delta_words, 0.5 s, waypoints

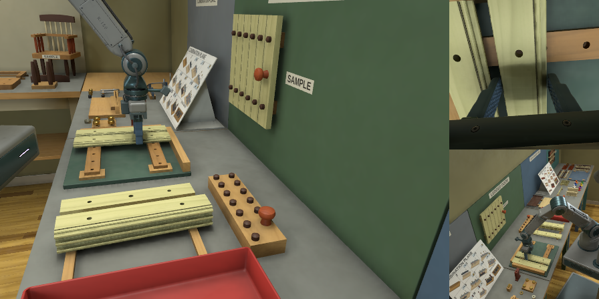R -251 357 941, -1 100 2, 32 2 -95, 60. Base. Camera 1212, 2 38 92, 100 -5 0

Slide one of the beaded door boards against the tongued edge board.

R left 34 up 6 near 15 tipaway 11 tipleft 4 B500500500
